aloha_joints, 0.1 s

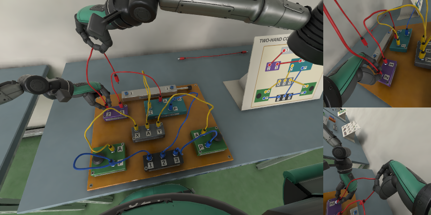R joints 99 33 -88 106 64 -40 36, 514 96 1093, 24 30 -92, 57 73 38, 0, tips 18 39 107, 19 52 108, 7 45 63, -10 43 56, -22 42 51. L joints 74 61 -87 104 97 -36 -8, 480 130 873, -13 -24 -96, -71 70 -8, 6, tips 14 -37 125, 25 -57 126, 6 -58 125, -10 -43 56, -22 -41 51. Torso joints 272. Base. Head -11 49. Camera 117 -15 1316, 57 -13 -81, -20 -98 2
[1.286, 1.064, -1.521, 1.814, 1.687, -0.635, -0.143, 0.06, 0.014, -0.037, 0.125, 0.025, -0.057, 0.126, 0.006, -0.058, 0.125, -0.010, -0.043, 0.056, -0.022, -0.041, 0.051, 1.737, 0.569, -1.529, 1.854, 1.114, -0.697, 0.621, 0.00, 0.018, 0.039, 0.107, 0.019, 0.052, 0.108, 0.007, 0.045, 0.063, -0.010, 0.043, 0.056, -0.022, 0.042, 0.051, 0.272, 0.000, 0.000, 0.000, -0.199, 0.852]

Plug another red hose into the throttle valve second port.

[1.282, 1.063, -1.521, 1.811, 1.689, -0.634, -0.146, 0.10, 0.015, -0.034, 0.125, 0.025, -0.060, 0.126, 0.006, -0.060, 0.125, -0.010, -0.043, 0.056, -0.021, -0.041, 0.051, 1.736, 0.569, -1.529, 1.854, 1.114, -0.697, 0.620, 0.00, 0.019, 0.046, 0.102, 0.021, 0.045, 0.103, 0.007, 0.045, 0.063, -0.010, 0.044, 0.056, -0.021, 0.041, 0.051, 0.272, 0.000, 0.000, 0.000, -0.198, 0.852]
